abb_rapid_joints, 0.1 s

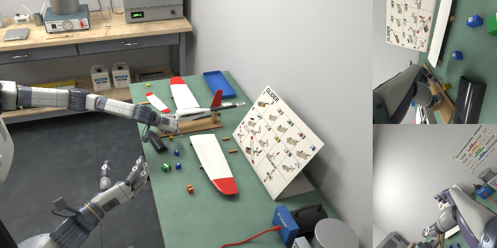R joints 13 46 19 111 -75 38 -134, 546 -332 386, 32 93 15, 91 -35 20, 88, tips 15 -5 125, 21 99 126, 4 98 126, -12 100 122, -28 99 105. L joints 68 13 -67 57 21 -69 17, 769 149 59, 16 52 -84, -95 31 1, 18, tips 15 -24 124, 15 -70 125, 6 -44 74, -10 -40 66, -21 -39 60. Torso joints 705. Base. Camera 563 -962 1000, 19 76 -62, 97 -25 -1
T_ROB_R: MoveAbsJ [12.6,45.6,19.3,110.7,-75.0,37.6,-133.8], vmax, fine, tool0;
T_ROB_R: g_MoveTo 88.3;
T_ROB_R: Set_thumb [15.0,-4.7,124.6];
T_ROB_R: Set_index [21.0,98.7,126.0];
T_ROB_R: Set_middle [4.0,98.5,125.6];
T_ROB_R: Set_ring [-12.4,99.6,121.7];
T_ROB_R: Set_little [-28.3,99.2,105.1];
T_ROB_L: MoveAbsJ [68.2,12.7,-67.2,57.1,20.9,-68.7,17.4], vmax, fine, tool0;
T_ROB_L: g_MoveTo 17.9;
T_ROB_L: Set_thumb [15.1,-23.7,124.0];
T_ROB_L: Set_index [15.0,-69.7,125.0];
T_ROB_L: Set_middle [6.2,-43.5,74.4];
T_ROB_L: Set_ring [-9.7,-40.2,66.1];
T_ROB_L: Set_little [-21.3,-38.8,59.6];
Set_torso [705.0];
Set_base [0.0,0.0,0.0];

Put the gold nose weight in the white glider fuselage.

T_ROB_R: MoveAbsJ [12.6,45.6,19.4,110.7,-75.0,37.6,-133.9], vmax, fine, tool0;
T_ROB_R: g_MoveTo 88.7;
T_ROB_R: Set_thumb [15.1,-5.7,124.4];
T_ROB_R: Set_index [21.0,98.9,126.0];
T_ROB_R: Set_middle [4.0,98.7,125.6];
T_ROB_R: Set_ring [-12.5,99.8,121.7];
T_ROB_R: Set_little [-28.2,99.2,105.5];
T_ROB_L: MoveAbsJ [67.5,13.3,-68.3,58.4,19.0,-67.3,17.3], vmax, fine, tool0;
T_ROB_L: Set_thumb [15.3,-23.6,124.0];
T_ROB_L: Set_index [14.8,-69.8,125.0];
T_ROB_L: Set_middle [6.2,-43.5,74.5];
T_ROB_L: Set_ring [-9.7,-40.3,66.1];
T_ROB_L: Set_little [-21.1,-38.8,59.7];
